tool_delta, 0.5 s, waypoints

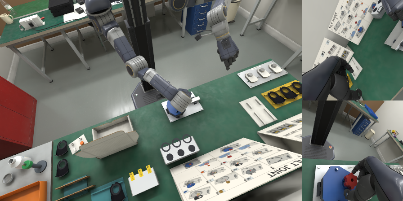R 82 703 401, 0 100 1, 27 -1 96, 29, tips 15 16 124, 15 78 125, 6 43 74, -10 40 66, -22 39 59. L 328 571 544, 34 94 5, -15 0 99, 32, tips 15 -15 124, 15 -79 125, 6 -44 74, -10 -40 66, -21 -39 60. Base. Camera 778, -10 85 51, 99 11 0

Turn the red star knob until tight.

R500500501500500506492t500505500i500495500m500500500r500500500l500500500 L501500499500500500499t500500500i500501500m500500499r500500499l500500500 B500500500
